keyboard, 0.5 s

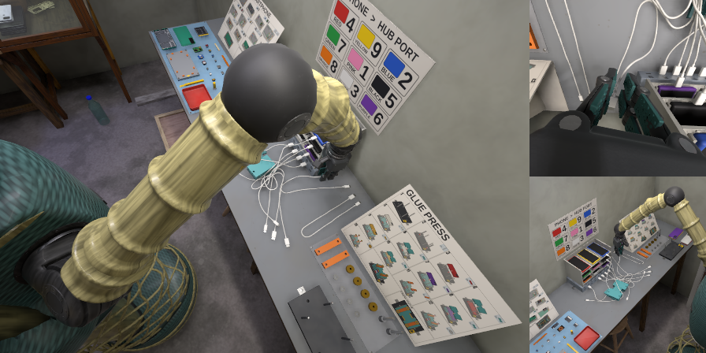R 303 807 464, 6 100 1, -21 0 98, 15. Base. Camera 943, 9 87 48, 100 -10 0

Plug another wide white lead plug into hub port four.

> a124 r40 s9 q4 x15
